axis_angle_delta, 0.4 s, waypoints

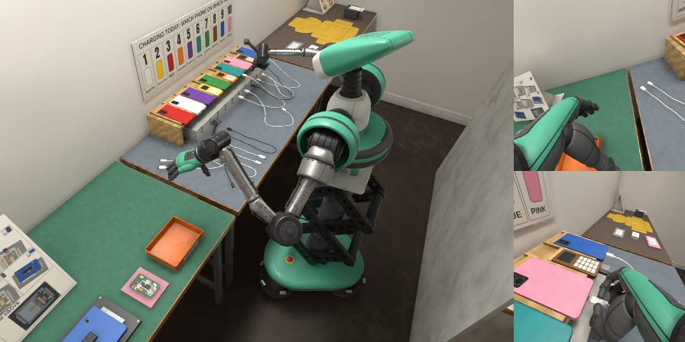R 650 -459 116, 42 0 -91, 0 -100 0, 2, tips 19 34 106, 20 57 107, 7 45 63, -10 43 56, -22 42 51. L 435 428 203, 7 -16 -98, -91 -42 0, 96, tips 15 12 123, 21 -106 124, 4 -106 125, -13 -107 122, -28 -104 102. Base. Camera -71 1033 1014, 28 -64 -72, -89 -46 6

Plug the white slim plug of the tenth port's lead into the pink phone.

right position: 0.2 -0.1 -0.3; rotation: -0.45 -0.80 -0.39 0.1; gripper: 0.0; thumb: 0.3 1.7 -0.9; index: 0.2 -1.5 -1.1; middle: 0.0 0.0 0.0; ring: 0.0 0.0 0.0; little: 0.1 -0.1 0.1
left position: 0.0 0.0 0.0
base: 0.0 0.0 0.0
